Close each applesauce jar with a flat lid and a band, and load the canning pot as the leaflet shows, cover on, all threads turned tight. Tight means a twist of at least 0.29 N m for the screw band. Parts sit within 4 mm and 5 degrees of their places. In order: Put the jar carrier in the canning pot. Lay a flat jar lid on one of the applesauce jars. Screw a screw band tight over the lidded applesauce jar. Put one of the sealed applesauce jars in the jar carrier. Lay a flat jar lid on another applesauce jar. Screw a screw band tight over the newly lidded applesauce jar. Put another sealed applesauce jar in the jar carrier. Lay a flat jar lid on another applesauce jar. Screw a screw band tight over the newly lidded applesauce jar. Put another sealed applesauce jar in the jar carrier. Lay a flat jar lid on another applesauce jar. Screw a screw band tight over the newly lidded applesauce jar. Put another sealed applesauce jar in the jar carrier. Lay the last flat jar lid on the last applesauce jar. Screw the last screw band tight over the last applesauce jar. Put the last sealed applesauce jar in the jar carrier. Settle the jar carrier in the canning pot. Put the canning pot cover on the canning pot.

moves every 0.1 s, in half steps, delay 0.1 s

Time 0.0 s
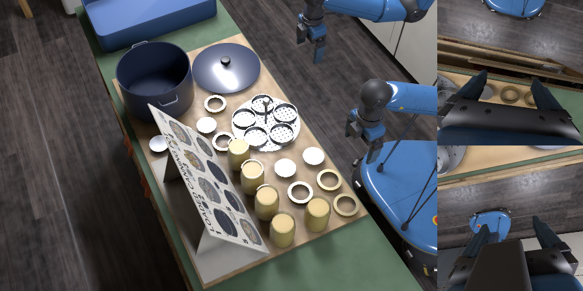C555 R553805550500600500457500590094e629769559 L580805454500600500543500410094e658763461

hold
R500494500 L500494500
R500480500e500482500 L500480500e500482500
R500468500e502464501 L500468500e500464500
R500466500e502462501 L502466501e502462501
R502478501e502476501 L502478501e502476501
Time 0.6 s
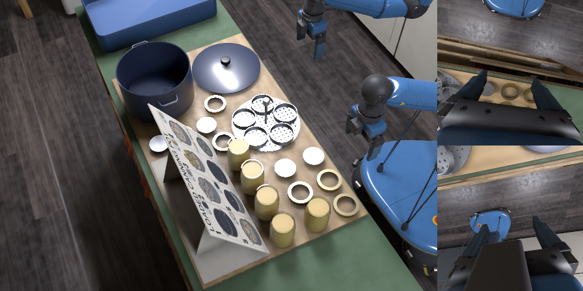C555 R553800550500600500457500590094e629765559 L580800454500600500543500410094e658759461

R502490501 L500490500
hold
hold
hold
hold
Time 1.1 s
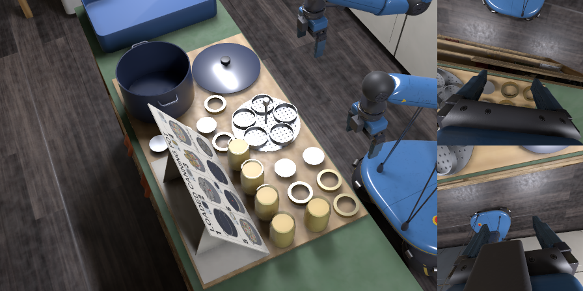C555 R553798550500600500457500590094e629762559 L580798454500600500543500410094e658756461

R517490486496498515500 L518492488507484499500
R536480472490496528500 L534486476517468496500
R561472459487496531500 L544486469526454496500
R578466451486496529500 L543490466531444498500
R586462447486494527500 L542492464535438500500
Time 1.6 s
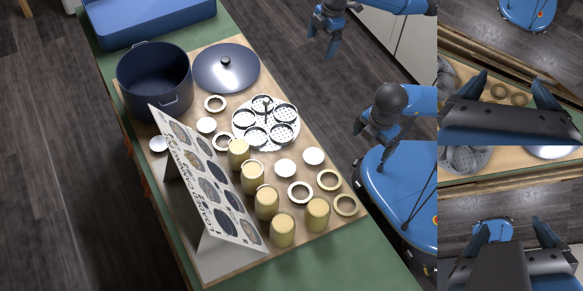C555 R562794544481598492454499589094e644765560 L587796448500599515566511426094e661757457

R588462446486494527500 L540492463536438498500
R585466449485494524500 L537494464536438498500
R578468455484494522500 L537494464536438498500
R563474464487494516500 L538494462536438498500
R547480472491496511500 L537492459538438499500
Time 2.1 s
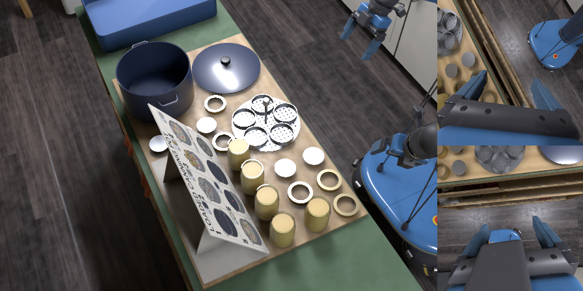C555 R585784530460589478450499587094e675762571 L598794438482588543595527484094e674761451

R524490484495498507500 L535492459538438499500
R507498494 L534492456537438496500
L534492456537440496500
L534492456538440499500
L534492456538440499500
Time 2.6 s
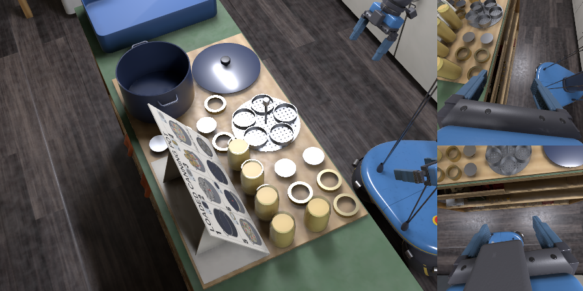C555 R590782527457587475449500586094e681760577 L608792426454571553585519549094e687764452

L534492456533444499500
L528492464527456498500
L520496474520468500500
L508500486511484500500
L500500496504496500500
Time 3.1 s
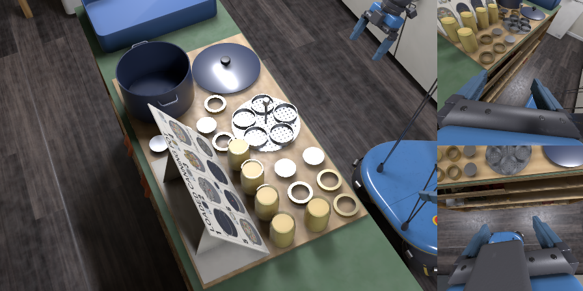C555 R590782528457587475449500586094e681760577 L616790416432557546557501582094e695765458

hold
hold
hold
R502498501 B503500500
B507499501
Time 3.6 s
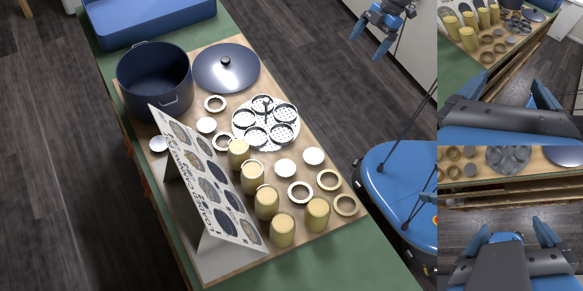C555 R590782527457587475449500586094e681760577 L615790416432557546556500583094e695765457

B513498502
B518497503
B523496504
B526496504
B530495504
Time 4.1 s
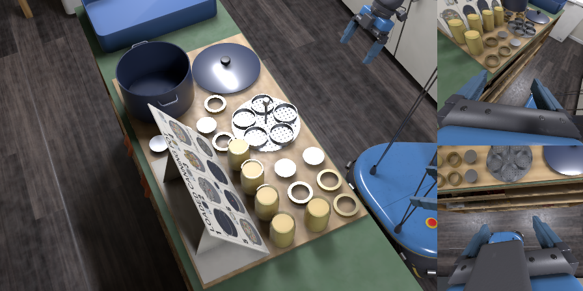C555 R581782524457587474448500585094e673760574 L607790413432557546555500583094e688765455

B534495505
B536495506
B538494506
B540494506
B541494507
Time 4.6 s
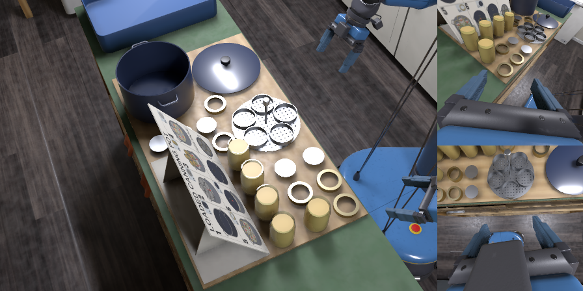C555 R562782515458587473446500584094e654760568 L591790405431557544554500584094e671765449

B540494507
B540494506
B539494505
B536494506
B533495506
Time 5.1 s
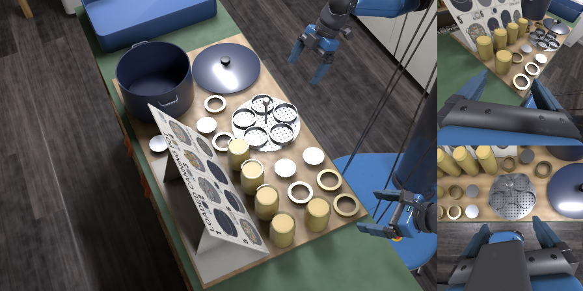C555 R540782505459587472444500583094e631760560 L572790396430557543552500586094e651765442

B531496505
B527496504
B522496503
L504498502 B518497502
B513498502
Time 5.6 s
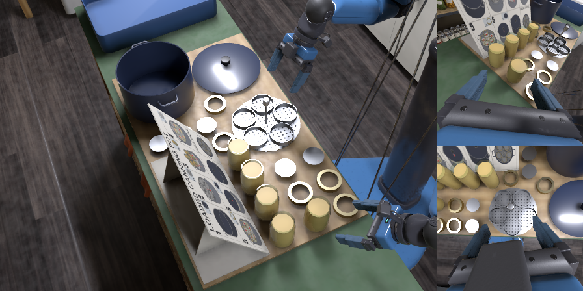C555 R526782498459587472443500582094e615760555 L559790389429557542550499586094e637765437

B508499502
hold
hold
R504500502501500498460
R505506504504500491460
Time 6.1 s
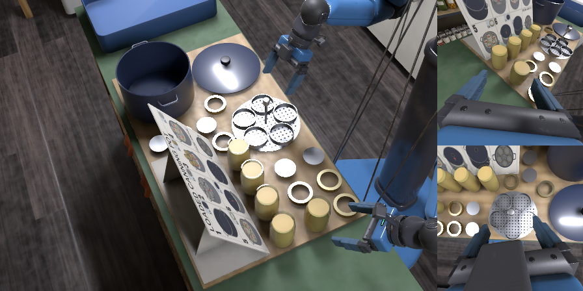C555 R524782497459587472443500582094e611760553 L557790388429557541550500587094e634765435

R503516503507500488460
R488528497502500496460
R477534488497500507473
R476532485496500509500
R481526488497500507500
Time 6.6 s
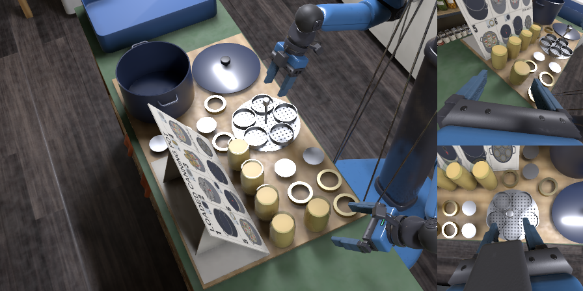C555 R521788496461588473443500582054e609760552 L557790388429557541550500587094e634765435

R490514493
R496504498
hold
hold
hold
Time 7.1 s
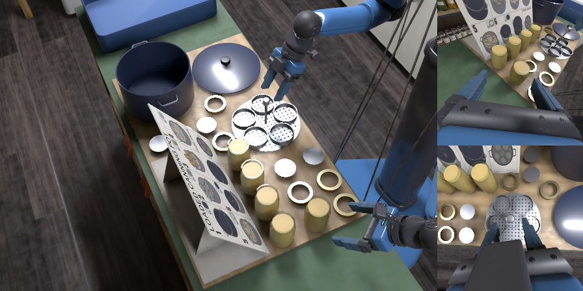C555 R519791495459587472443499582050e609761551 L557790388429557541550500587094e634765435

hold
R490520493498500499490
R480538487
R480540487
R483532488
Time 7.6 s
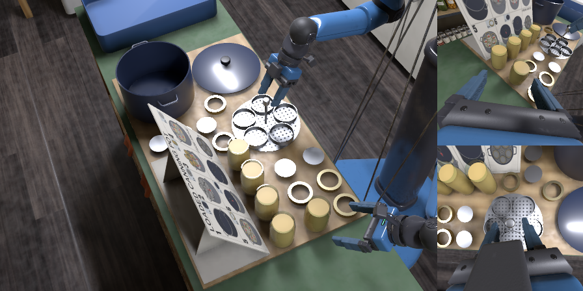C555 R516797493459587471443500582050e607761550 L558790388429557541550500587094e634765435

R490518493
hold
hold
hold
hold
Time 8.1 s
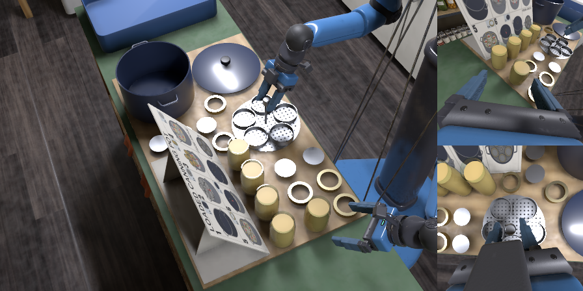C555 R514800492459587471443500582040e606762549 L557790388429557541550500587094e634765435

R500500500
hold
hold
R500500500500500500460
hold
hold
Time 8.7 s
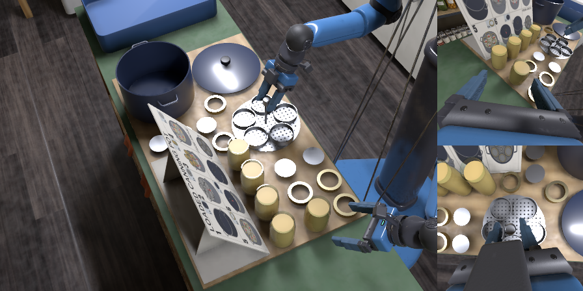C555 R514800491459587471443500582040e606762549 L557790388429557541550500587094e634765435

hold
hold
hold
R500494500
R497474503
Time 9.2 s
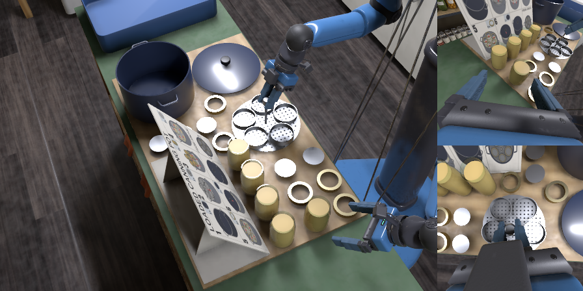C555 R514800492459587471443500582021e606762549 L557790388429557541550500587094e634765435

R489448504500502500500
R477432508
R462422512500502500500
R448420515
R438424517
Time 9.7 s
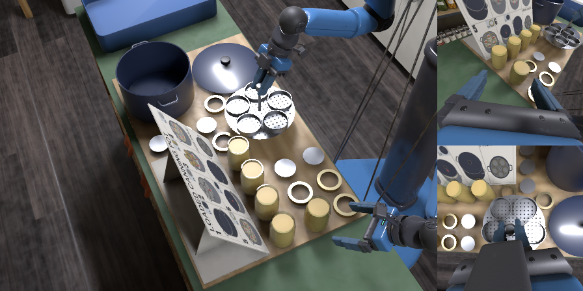C555 R508784494459587472444501583021e599764544 L557790388429557541550500587094e634765435

R433428519
R430432520
R429436524
R425442527
R421454532
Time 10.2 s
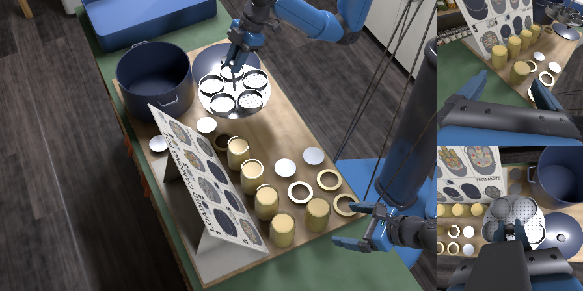C555 R489765499460587472443501582021e575765533 L557790388429557541550500587094e634765435

R417466536
R414480539499498502500
R414490539
R418496539
R427500534502500501500
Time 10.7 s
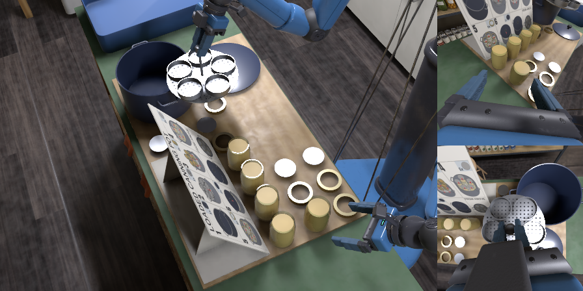C555 R465759509460587471442501582021e552760532 L557790388429557541550500587094e634765435

R441502527
R456500520
R477498512
hold
hold
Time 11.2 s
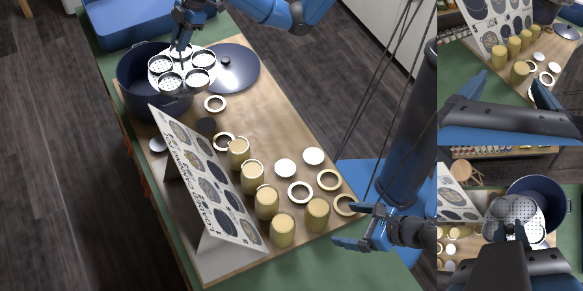C555 R452760515460587471442500582021e541755534 L557790388429557541550500587094e634765435

hold
hold
hold
R481498509
R458496517
R447496521
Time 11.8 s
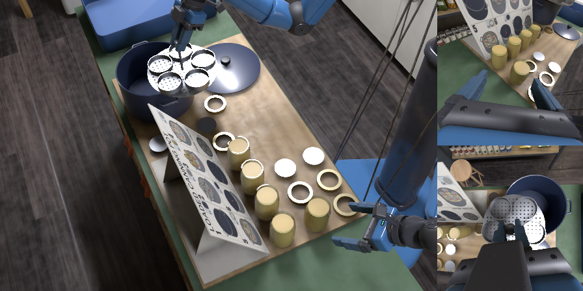C555 R451760515460587471442500582021e540755534 L557790388429557541550500587094e634765435

R447496523
R447496523499500502500
R447494523
R447498523
R450506520
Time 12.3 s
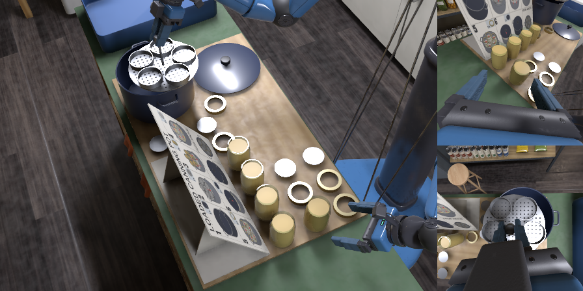C555 R435760521459587471442500582021e529748537 L557790388429557541550500587094e634765435

R468526514
R483546508
R497556503
R502556501
R503550499
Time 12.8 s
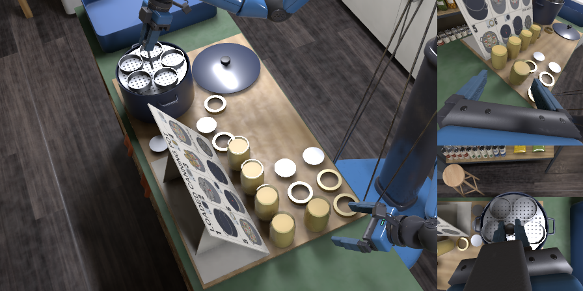C555 R427769524459587471442500582021e526745538 L557790388429557541550500587094e634765435

R503542499
R503524499
R502506501
hold
hold
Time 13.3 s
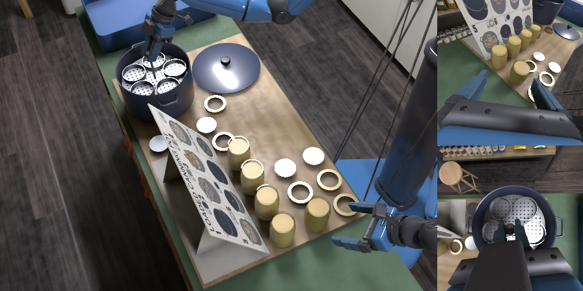C555 R427779524459587471442500582021e529747538 L557790388429557541550500587094e634765435

hold
hold
hold
R501494498
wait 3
R502514501500502500500
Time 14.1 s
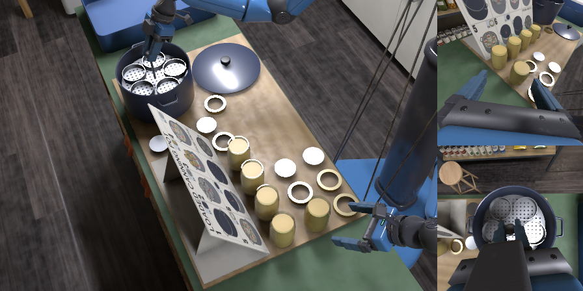C555 R427779524459587471442500582021e528747538 L557790388429557541550500587094e634765435

R501534503
R501548503
R501552503
R504554502
R504552500
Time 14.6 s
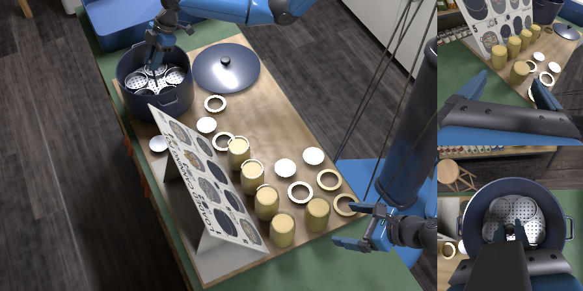C555 R427790525459587471443500582021e530748538 L557790388429557541550500587094e634765435

R503540499
R502526501
R502512501
hold
hold
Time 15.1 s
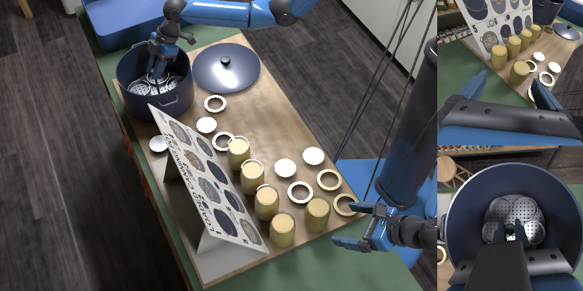C555 R427799525459587471443500582021e531749538 L557790388429557541550500587094e634765435

hold
hold
R502500501
hold
hold
R500502500500500500519
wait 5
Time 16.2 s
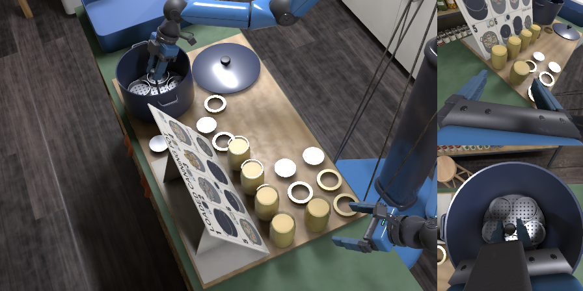C555 R427799525459587471443500582035e531749538 L557790388429557541550500587094e634765435

R506488502
R516468509
R522450514
R523440517
R520442515
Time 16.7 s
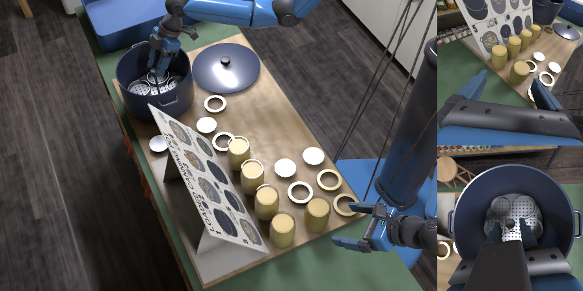C555 R430793526459587471443500582040e533751539 L557790388429557541550500587094e634765435

R515454511
R508470506
R504486502
R500496500
hold
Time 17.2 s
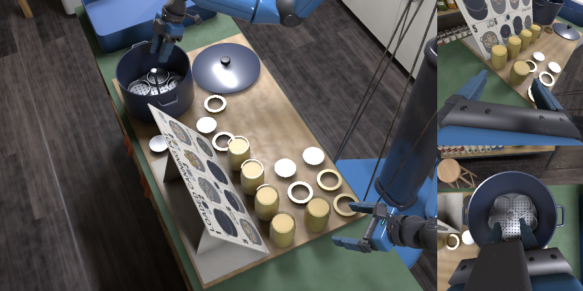C555 R433783529459587471443500582040e535751540 L557790388429557541550500587094e634765435

hold
hold
R523502482504494500538 L497526512508514508492
R547504461508488497500 L492556523514528517500
R561506448511484496500 L491568527517534520500
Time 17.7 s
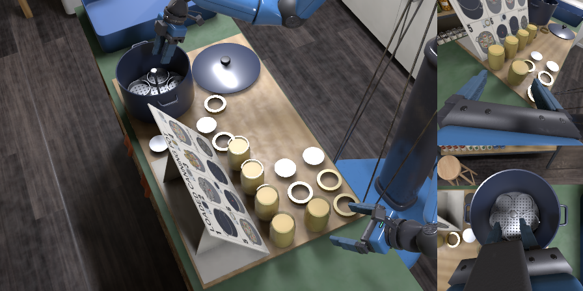C555 R437783526460587472440499580040e536752539 L557794390430552549556499583094e633765434

R568504444511482496500 L490570528519536521500
R574506438511480496500 L489564530515530520500
R583510433512476497500 L484552532510520513500
R591512430513474495500 L483534530504510506500
R594512429514474493500 L493514517
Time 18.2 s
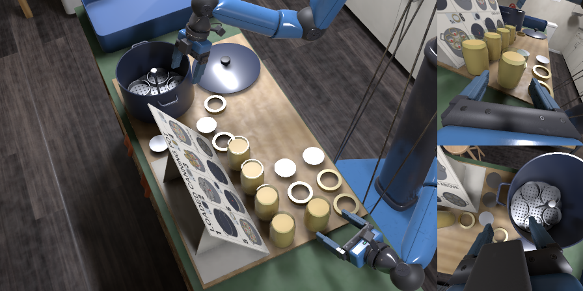C555 R458785509468592475426492567078e549759533 L553811398439532572576500565086e626762421

R594514429512474492500
R594516427512474492500
R593516425512474492500
R591518426513474490500
R591520426513474490500
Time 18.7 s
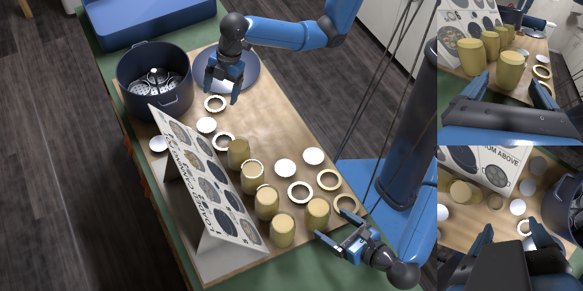C555 R484789489480596481411491545078e563763529 L552812399439533572576500565086e625762421

R590522428513474490500
R592522428513474490500
R590524428512474492500 L500500500
R588528427514472493500
R582536424515470491500
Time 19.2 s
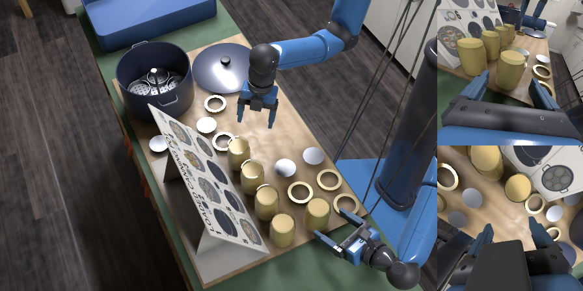C555 R509796470491599491402493521078e571764525 L552812399439533572576500565086e625762421

R572546424514472488500
R561556428511472489500
R546558437508476492500
R530552454502484494500
R517536470499490497500
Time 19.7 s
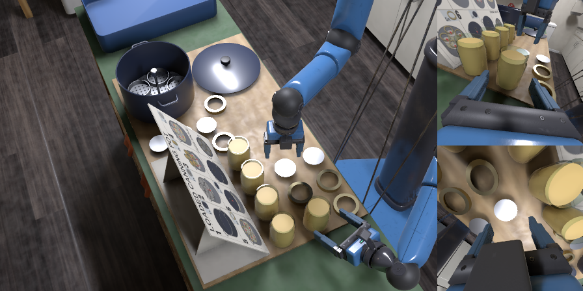C555 R526810451499600501400499495078e571763517 L552812399439533572576500565086e625762421

R507516488
hold
R497500501498500499500
hold
R500500500
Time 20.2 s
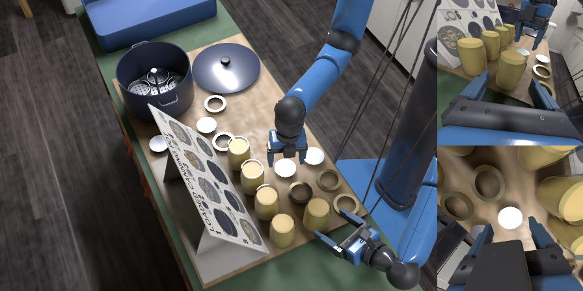C555 R528813449500600500400500492078e570762515 L552812399439533572576500565086e625762421

hold
R500502500 L499500502
R500516500 L484508517
R502534501 L468516534502502501500
R502538501 L465518541
R499534502 L469516537
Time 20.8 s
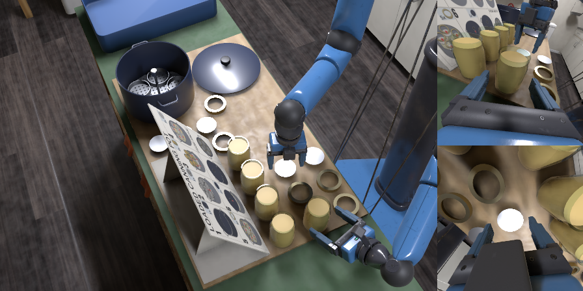C555 R528817448500600500400500492078e571762516 L549814403439532573577500564086e624762421

R500520500 L481510524
hold
hold
hold
R499500502500500500480 L500498500500500500460
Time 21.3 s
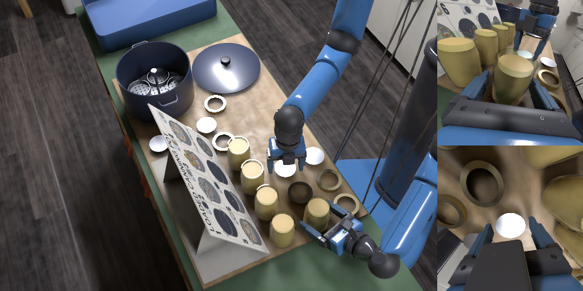C555 R528822448500600500400500492078e571762516 L544816408439532573577500564086e623762423

R499500502 L500498500500500500460
L500500500500500500460
hold
hold
L500500500500500500460
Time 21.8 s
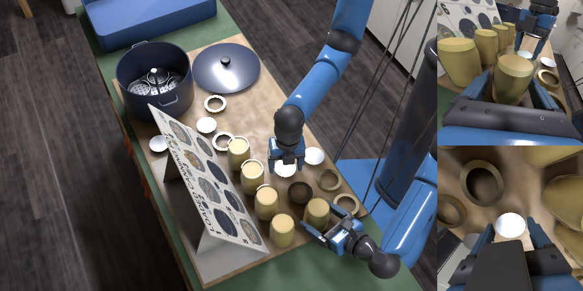C555 R528822449500600500400500492064e571762516 L544816408439532573577500564077e623762423

L500500500500500500490
L500500500500500500490
R501496498500498500495 L500500500500500500490
R504474491498496499500
R509450480497492497500
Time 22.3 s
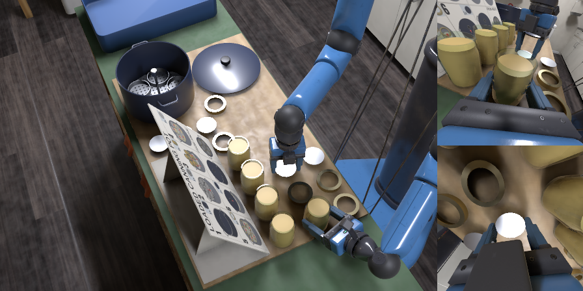C555 R528821448500600500400500491062e571762516 L544816408439532573577500564067e623762423

R512436453496484494500
R513430425493478491500
R516428411492474488500
R522432409494472489500
R532448405495472496500
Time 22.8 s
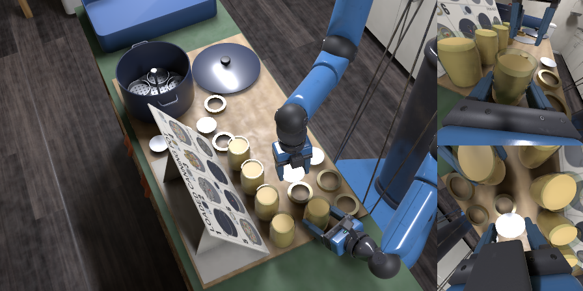C555 R532803431508600495404507473062e566758505 L544816408439532573577500564067e623762423

R544464403499472502500
R550478408504470511500
R551490415506472516500
R546496433505478513500
R537496450501484509500
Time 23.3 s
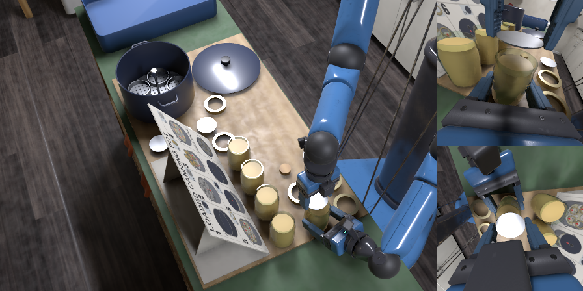C555 R545796406502600501415502448062e566747484 L544816408439532573577500564067e623762423

R520498474
R505500493498498499500
hold
hold
hold
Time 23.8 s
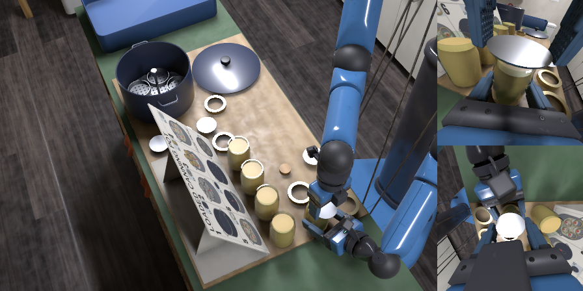C555 R549795401500600500418500443062e568744478 L544816408439532573577500564067e623762423

hold
R493508512
R485518524
R485526524
R492528514
R498518506502500501500
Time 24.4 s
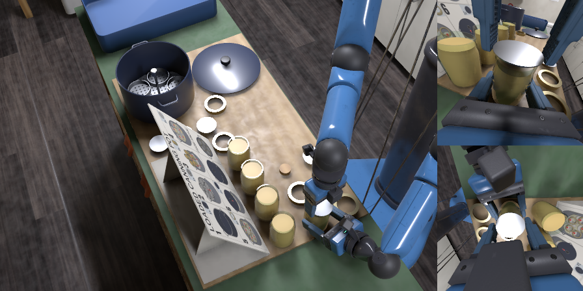C555 R546799405500600500418500443062e568746482 L544816408439532573577500564067e623762423

R499506502
hold
hold
R500498500500500500519
hold
R500500500
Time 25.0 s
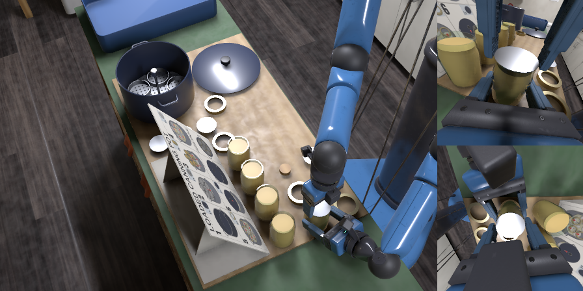C555 R546801406500600501418501443062e568746482 L544816408439532573577500564067e623762423

hold
hold
hold
R505490504500490500500
R514472508500474500500
